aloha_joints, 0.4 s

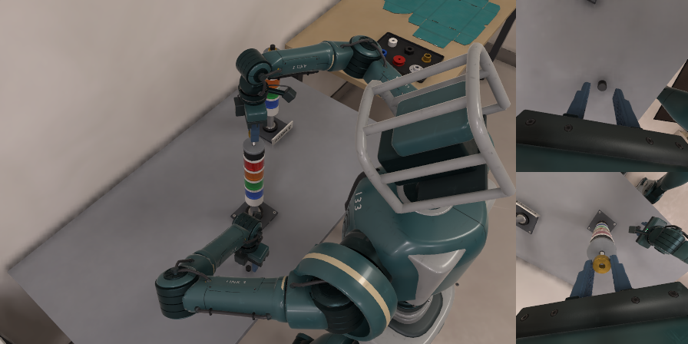R joints 99 18 -80 85 -82 103 -161, 469 -38 396, 0 1 -100, -77 64 0, 27. L joints 72 32 -114 105 -116 63 3, 361 117 38, 0 0 -100, -98 -17 0, 38. Torso joints 445. Base. Camera -38 552 1239, 39 -47 -79, -77 -64 0
[1.263, 0.556, -1.991, 1.830, -2.020, 1.099, 0.044, 0.34, 1.733, 0.310, -1.397, 1.489, -1.433, 1.798, -2.804, 0.25, 0.445, 0.000, 0.000, 0.000]

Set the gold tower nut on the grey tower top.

[1.263, 0.556, -1.991, 1.831, -2.021, 1.100, 0.044, 0.34, 1.713, 0.307, -1.414, 1.499, -1.452, 1.785, -2.799, 0.16, 0.445, 0.000, 0.000, 0.000]
